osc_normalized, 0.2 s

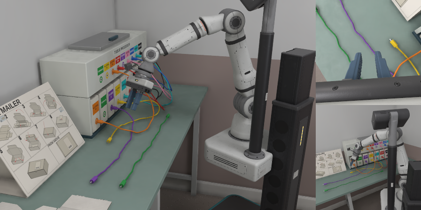R 299 516 177, 1 49 -87, 100 -2 0, 24. Base. Camera -762 1444 713, 65 -67 -35, -71 -70 0

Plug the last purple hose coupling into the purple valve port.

[-0.121, 0.269, -0.087, 0.002, 0.002, 0.111, 0.56, 0.000, 0.000, 0.000]
